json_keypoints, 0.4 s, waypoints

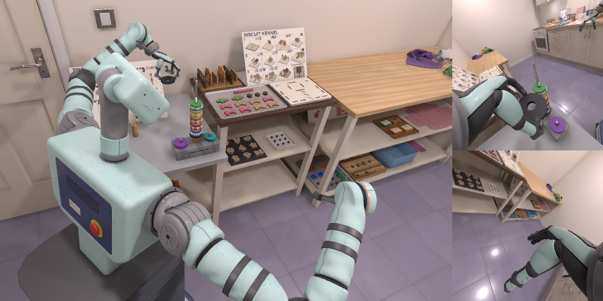R 430 -498 268, 0 0 -100, 100 0 0, 81, tips 13 -10 103, 18 89 104, 3 90 105. L 533 317 350, -29 -36 -89, -78 63 0, 33, tips 14 -8 96, 13 -69 95, 5 -38 52. Base. Camera -212 -526 942, 62 43 -65, 62 -78 8
{"right": {"points": [430.5, -498.2, 387.8, 379.9, -498.1, 267.9, 480.5, -498.2, 267.7], "thumb": [12.6, -10.4, 103.3], "index": [17.8, 89.0, 104.3], "middle": [3.4, 89.6, 105.3]}, "left": {"points": [567.2, 360.5, 456.3, 512.2, 334.1, 349.6, 553.2, 300.8, 349.8], "thumb": [13.9, -8.2, 96.0], "index": [13.3, -69.4, 95.5], "middle": [5.3, -37.9, 52.4]}, "base": [0.0, 0.0, 0.000]}

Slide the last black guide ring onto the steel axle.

{"right": {"points": [430.1, -498.8, 387.6, 379.6, -498.7, 267.7, 480.2, -498.7, 267.6], "thumb": [12.6, -10.3, 103.3]}, "left": {"points": [633.3, 279.2, 492.9, 586.9, 245.4, 385.9, 617.3, 223.6, 386.2], "thumb": [14.7, -27.7, 91.9], "index": [15.6, -50.4, 89.4], "middle": [5.3, -37.9, 52.3]}, "base": [-0.1, 0.0, 0.000]}
